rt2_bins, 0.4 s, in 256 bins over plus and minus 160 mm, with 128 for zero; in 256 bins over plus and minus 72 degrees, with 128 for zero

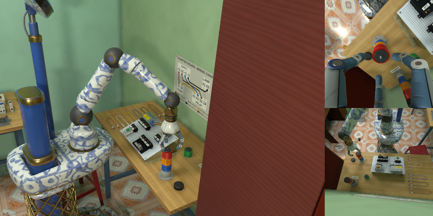R 364 -322 978, 1 0 -100, 98 18 0, 70, tips 0 -43 146, 37 22 146, -37 22 146. Base. Camera -466 -1269 1862, 56 68 -47, 79 -61 4

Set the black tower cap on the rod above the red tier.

0 128 90 135 128 128 128 128 128 128 128 128 128 128 128 128 128 128 128 128
